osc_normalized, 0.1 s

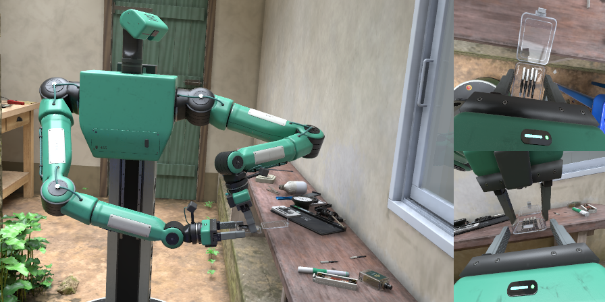R 388 397 852, 3 99 14, 100 -3 1, 81. L 390 431 869, 1 40 -92, 100 -4 0, 60. Camera 1806 234 1355, -98 7 -18, 6 100 7

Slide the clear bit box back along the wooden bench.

[0.001, -0.078, -0.003, 0.000, 0.000, 0.000, -0.57, 0.000, 0.086, 0.004, 0.000, 0.000, 0.000, 0.01]
